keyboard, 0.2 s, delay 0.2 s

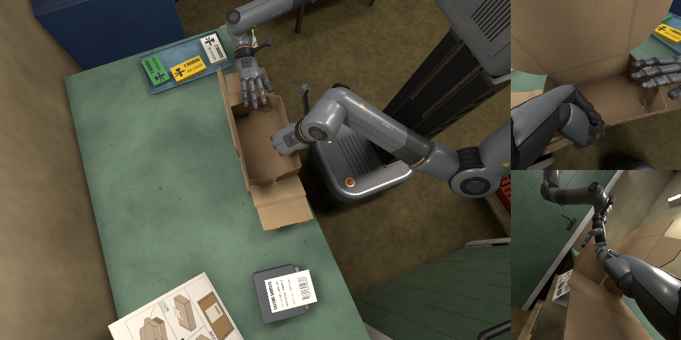R -3 858 507, 16 77 -62, 8 -64 -77, 28, tips 58 103 74, 33 144 95, 6 153 102, -22 148 92. L 86 789 347, 20 88 43, 85 -38 37, 0, tips 16 -32 123, 23 -44 123, 6 -52 124, -13 -56 120. Base. Camera 1657, -1 96 29, 100 1 0

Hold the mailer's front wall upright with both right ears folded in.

R> a3 f5 s1 k1 j3 x1 ring 0 -2 2
